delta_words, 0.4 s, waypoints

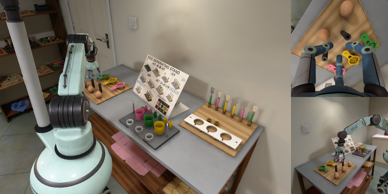R -408 661 1276, -9 98 16, 50 -10 86, 38, tips 0 -27 147, 23 14 146, -24 13 147. Base. Camera 1596, -1 55 83, 100 2 0

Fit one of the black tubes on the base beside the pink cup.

R left 26 down 9 away 28 cw 1 tipleft 1 open 1t500499500i500500501m500500500 B500500500
